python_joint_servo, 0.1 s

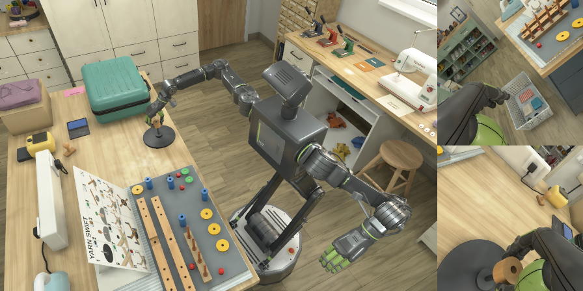R joints 85 103 -90 101 85 -50 6, 380 -565 91, -2 -2 -100, 99 -11 -1, 30, tips 16 23 125, 24 69 125, 6 68 125, -10 43 56, -22 42 51. L joints 126 129 -81 127 101 -97 -9, 200 473 206, 0 1 -100, -98 17 0, 96, tips 15 12 123, 21 -106 124, 4 -106 125, -13 -107 122, -28 -104 102. Torso joints 456. Base. Camera 752 596 1150, -38 -58 -72, -83 55 0
right.servo_j([1.488, 1.801, -1.565, 1.767, 1.486, -0.867, 0.105])
right.gripper.move(0.030)
right.move_thumb(0.016, 0.023, 0.125)
right.move_index(0.024, 0.069, 0.125)
right.move_middle(0.006, 0.068, 0.125)
right.move_ring(-0.010, 0.043, 0.056)
right.move_little(-0.022, 0.042, 0.051)
left.servo_j([2.201, 2.253, -1.415, 2.220, 1.766, -1.691, -0.160])
left.gripper.move(0.096)
left.move_thumb(0.015, 0.012, 0.123)
left.move_index(0.021, -0.106, 0.124)
left.move_middle(0.004, -0.106, 0.125)
left.move_ring(-0.013, -0.107, 0.122)
left.move_little(-0.028, -0.104, 0.102)
torso.move(0.456)
base.move(0.000, 0.000, 0.000)

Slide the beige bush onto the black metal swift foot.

right.servo_j([1.480, 1.800, -1.576, 1.767, 1.481, -0.848, 0.110])
right.gripper.move(0.015)
right.move_thumb(0.017, 0.034, 0.123)
right.move_index(0.023, 0.063, 0.124)
right.move_middle(0.006, 0.063, 0.123)
right.move_little(-0.021, 0.042, 0.051)
